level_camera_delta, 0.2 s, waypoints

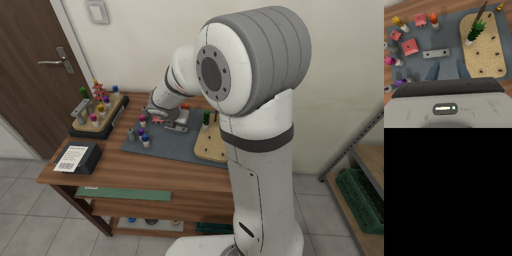R -49 517 553, 20 83 53, 94 -1 -33, 43. Camera 651, 0 71 71, 100 0 0

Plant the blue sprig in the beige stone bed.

R446512485493487502500
